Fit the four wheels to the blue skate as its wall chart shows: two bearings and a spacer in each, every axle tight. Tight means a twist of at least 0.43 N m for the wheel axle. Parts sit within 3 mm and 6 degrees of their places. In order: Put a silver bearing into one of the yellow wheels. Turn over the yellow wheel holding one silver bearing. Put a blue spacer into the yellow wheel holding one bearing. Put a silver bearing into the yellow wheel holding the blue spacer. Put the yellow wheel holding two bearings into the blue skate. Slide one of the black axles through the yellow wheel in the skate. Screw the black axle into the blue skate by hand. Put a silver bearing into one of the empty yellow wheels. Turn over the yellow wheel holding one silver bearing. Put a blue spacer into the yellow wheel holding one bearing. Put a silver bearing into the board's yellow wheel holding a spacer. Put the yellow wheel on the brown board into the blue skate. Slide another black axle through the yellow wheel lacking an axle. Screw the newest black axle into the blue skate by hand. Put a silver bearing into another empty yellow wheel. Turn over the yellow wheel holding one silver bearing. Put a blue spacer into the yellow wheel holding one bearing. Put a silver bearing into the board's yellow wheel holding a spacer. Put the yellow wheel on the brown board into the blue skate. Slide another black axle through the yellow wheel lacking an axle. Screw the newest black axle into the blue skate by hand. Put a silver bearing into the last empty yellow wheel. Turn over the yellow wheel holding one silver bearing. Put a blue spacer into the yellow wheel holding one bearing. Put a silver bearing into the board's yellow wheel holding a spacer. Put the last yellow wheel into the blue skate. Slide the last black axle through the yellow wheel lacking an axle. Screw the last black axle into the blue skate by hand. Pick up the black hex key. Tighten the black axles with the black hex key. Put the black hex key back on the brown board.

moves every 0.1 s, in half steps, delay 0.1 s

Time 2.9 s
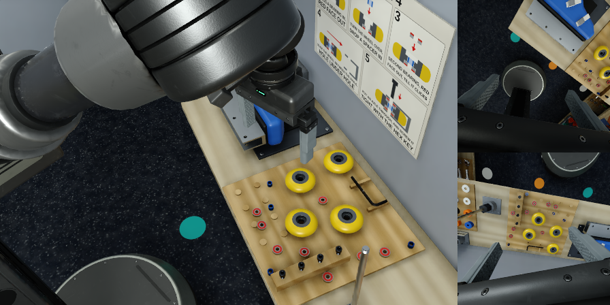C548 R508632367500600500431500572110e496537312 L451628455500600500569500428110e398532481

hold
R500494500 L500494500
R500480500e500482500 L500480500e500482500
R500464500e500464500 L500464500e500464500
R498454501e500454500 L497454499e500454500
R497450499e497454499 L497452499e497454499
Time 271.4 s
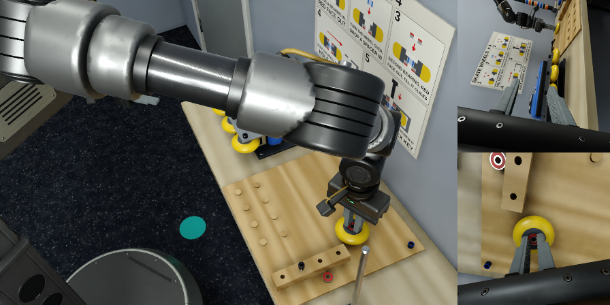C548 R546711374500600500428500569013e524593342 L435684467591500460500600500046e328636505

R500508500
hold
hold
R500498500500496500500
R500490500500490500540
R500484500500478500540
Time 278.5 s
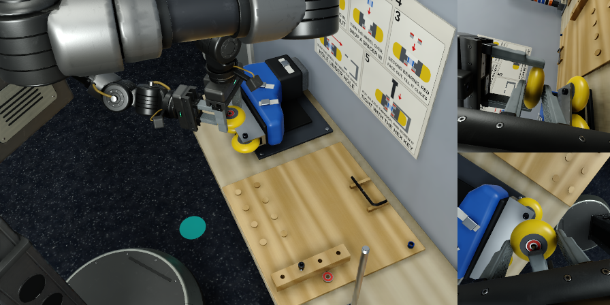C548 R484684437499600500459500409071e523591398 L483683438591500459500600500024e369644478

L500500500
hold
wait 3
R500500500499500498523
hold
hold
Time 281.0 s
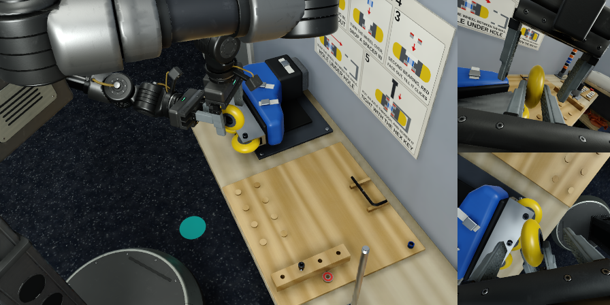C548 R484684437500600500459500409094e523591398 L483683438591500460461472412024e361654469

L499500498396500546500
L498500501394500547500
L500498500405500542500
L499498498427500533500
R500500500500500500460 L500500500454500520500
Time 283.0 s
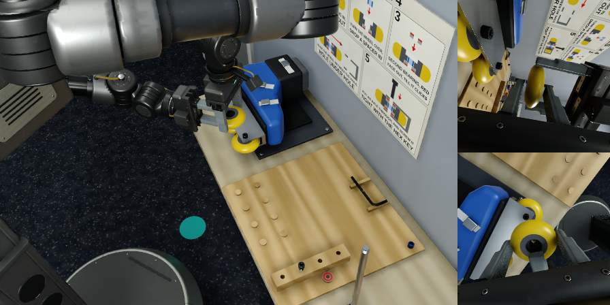C548 R484684437500600500459500409071e523591398 L483683437591500459500400500041e361657459

hold
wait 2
L484498507
R499498498 L462498519
R505488491500498500500 L435500531e430520525
R516484482500496500500 L416500542e411520531
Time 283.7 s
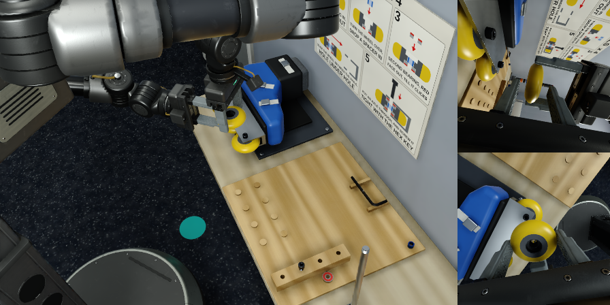C548 R484684437500600500459500409071e523591398 L479683439591500459500400500046e356659460

R540498458500492500500 L403502552e404514534
R563520435500490500500 L402502559e404504534
R579552417503488501500 L405502562500500500500e409498536
R585578412503486501500 L410502562e415492536
R578594419500486500500 L412502563e423488534
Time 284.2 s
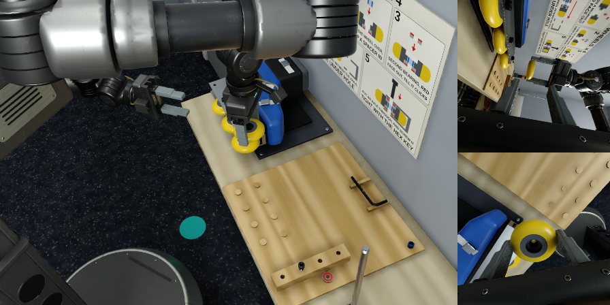C548 R497688424500600500467500406071e527590379 L453683454591501459500400500046e331661469

R563596435499488498500 L420502557e432486530
R539586461501492497500 L441502544
R520570480 L463502525
R508548492502498499500 L483500512
R502526499
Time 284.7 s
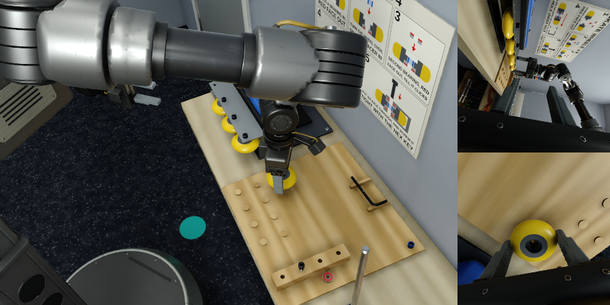C548 R511712409500600500475500403071e526599367 L435684466591500459500400500046e315659476

R498512501
R498506501500500500519
hold
hold
hold
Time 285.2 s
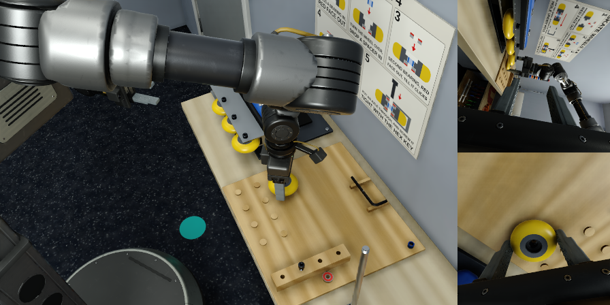C548 R512716409500600500476500403077e525602367 L435684467591500459500400500046e315658476

hold
hold
R500478500
R502456499500502500500
R510440493500512500500e510460478
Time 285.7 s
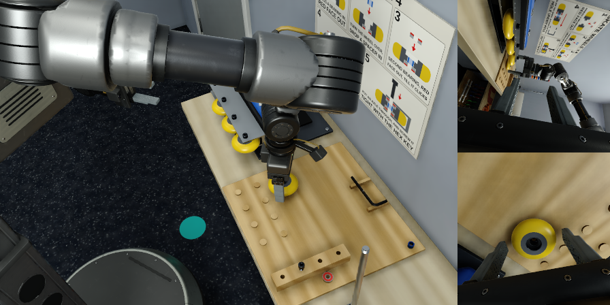C548 R512713409500600500476500403090e526601367 L435684467591500459500400500046e315658476

R521436484499528503460e511452465
R543454468503552507460
R561478455505574511460
R574494445507588510460
R579498445510594507460
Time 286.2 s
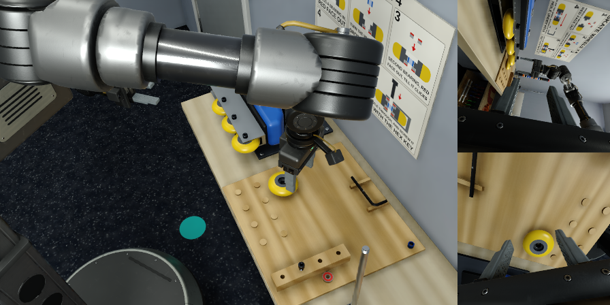C548 R523701401495600504435500424063e527591354 L435684467591500459500400500046e315658476

R580500443510596507471
R580500443511594506500
R580500443512594501500 L498500501
R578498443513594499500
R580498443514596496500
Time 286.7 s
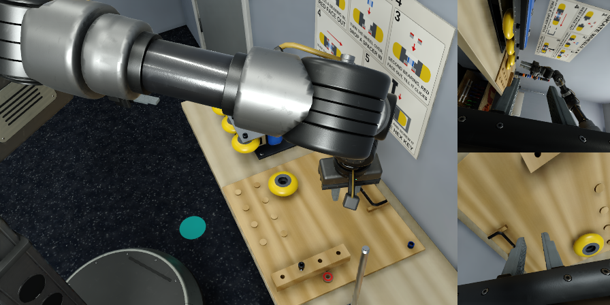C548 R545701386501599517400500504026e524588337 L435684467591500459500400500046e315658476

R580500443513596494500
R579500445510596493500
R579502445509596491500
R573512448509592490500e504508509
R563524454507584490500e505518522
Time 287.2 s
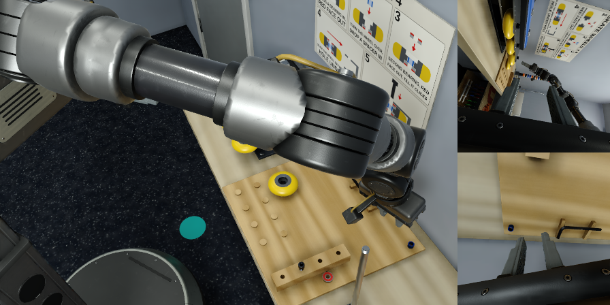C548 R566702370523596517442500581026e521587330 L435684467591500459500400500046e315658476

R548526470503564492500
R528526479499540494500 L500500500
R511516491500518496500
hold
hold
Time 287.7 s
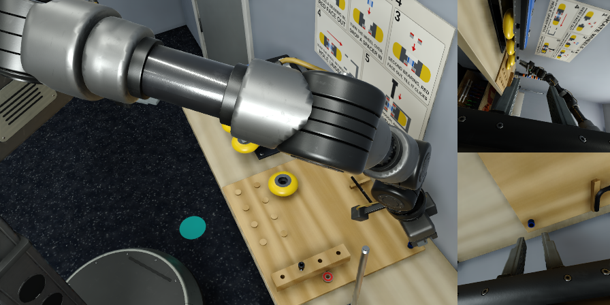C548 R576708364534594507481500598026e522592336 L435684467591500459500400500046e315658476

hold
R500508500
R500520500
R498528501
R499530503
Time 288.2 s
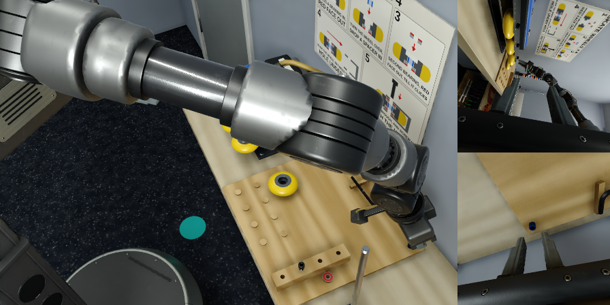C548 R576710364534594507481500598026e522593336 L435684467591500459500400500046e315658476

R500524500
R500516500
hold
hold
R498498501500500500474
hold
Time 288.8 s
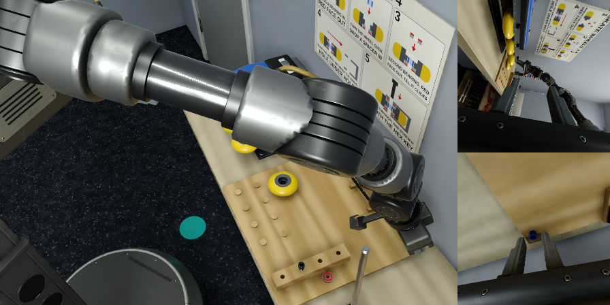C548 R576715364534594507480500598026e522598339 L435684467591500459500400500046e315658476

R500500500
hold
hold
hold
hold
